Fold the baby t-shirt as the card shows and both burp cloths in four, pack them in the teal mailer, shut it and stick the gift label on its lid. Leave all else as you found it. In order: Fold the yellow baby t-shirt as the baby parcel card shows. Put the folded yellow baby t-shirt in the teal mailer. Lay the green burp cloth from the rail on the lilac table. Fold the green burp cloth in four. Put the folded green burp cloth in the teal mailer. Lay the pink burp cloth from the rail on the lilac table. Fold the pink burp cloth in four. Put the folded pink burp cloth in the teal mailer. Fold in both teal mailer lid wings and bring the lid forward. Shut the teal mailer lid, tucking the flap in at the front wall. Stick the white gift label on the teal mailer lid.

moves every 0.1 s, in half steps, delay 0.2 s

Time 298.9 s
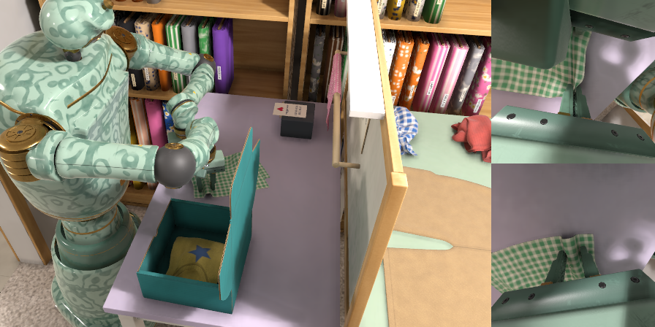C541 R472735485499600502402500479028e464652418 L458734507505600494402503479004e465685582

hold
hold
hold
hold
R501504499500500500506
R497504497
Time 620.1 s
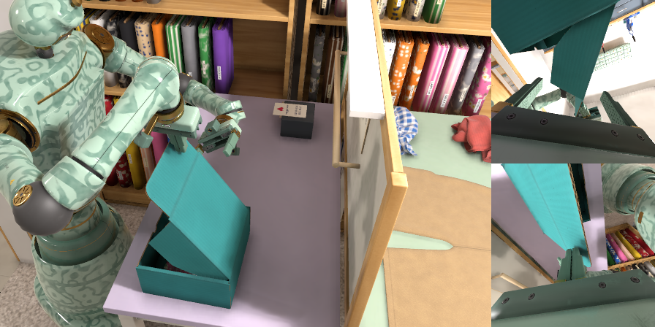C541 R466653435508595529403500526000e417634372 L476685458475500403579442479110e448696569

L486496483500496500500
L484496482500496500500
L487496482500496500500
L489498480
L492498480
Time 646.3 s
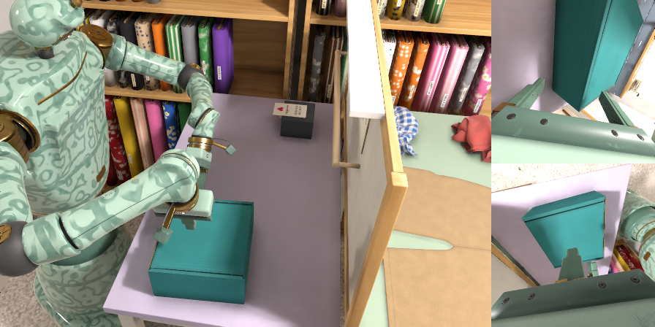C541 R472681403503595530401500511000e404648362 L465713455487569429484428433102e457684564

L507476524492494503500
L508474528490492504497
L511474534489492503500
L514474537487490501497
L514474537489490503500
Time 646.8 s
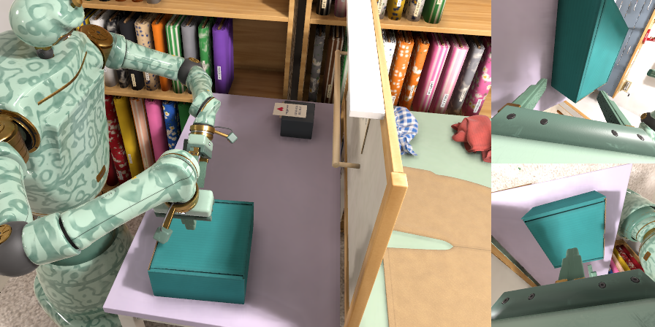C541 R472681403503595530401500511000e404648362 L468707461490563423490423437096e455683573

L514476537487490504497
L515480535487492504500
L517482537487492501497
L517484537489488500500
L517488537490486499497
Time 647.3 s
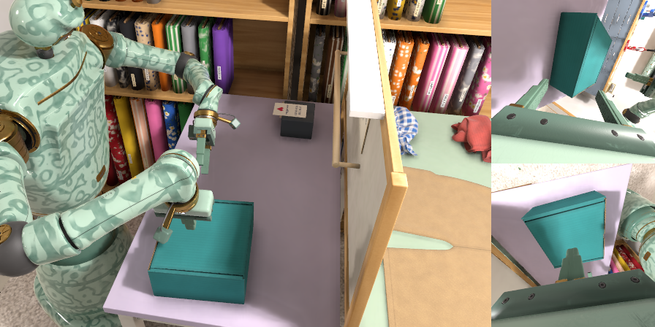C541 R472681403503595530401500511000e404648362 L472701471495554416497416446087e450684584

L517488540490484499500
L518490541490484499497
L521488544490484499500
L521488544490484499497
L523488545489482497500
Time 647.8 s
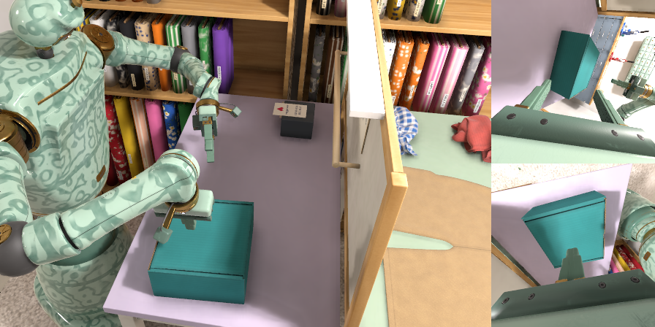C541 R472681403503595530401500511000e404648362 L477699481508547412503412454081e443683595

L523490545490482496497
L523490545492484497500
L521490544490484499497
L520492542489484497500
L520492540489484497497
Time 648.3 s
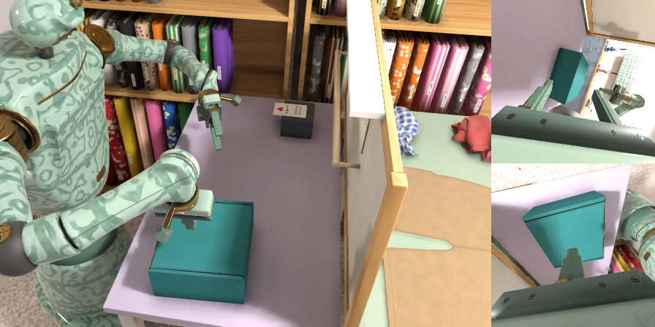C541 R472681403503595530401500511000e404648362 L483696493522538410508408462072e434682604

L518492535490484499500
L517492531492484497497
L514494528493486499500
L511494523493488499497
L508496517493490499500
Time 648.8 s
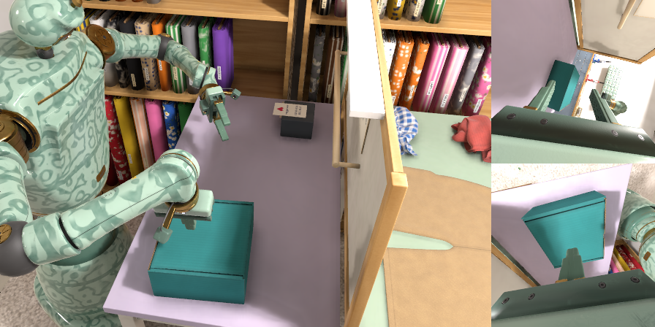C541 R472681403503595530401500511000e404648362 L488694502535530412510405471066e428680610

L506496508493492499497
L501498504496494499500
L500498500499498499497
L500500500
L500500500500500500497
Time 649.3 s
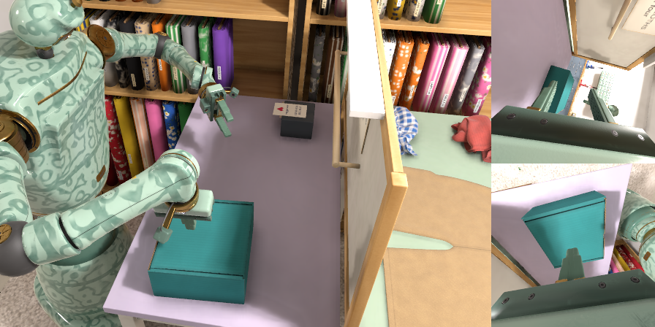C541 R472681403503595530401500511000e404648362 L489694504541526413511403476057e425680612

hold
L499498501500500500497
hold
L500498500500500500497
hold
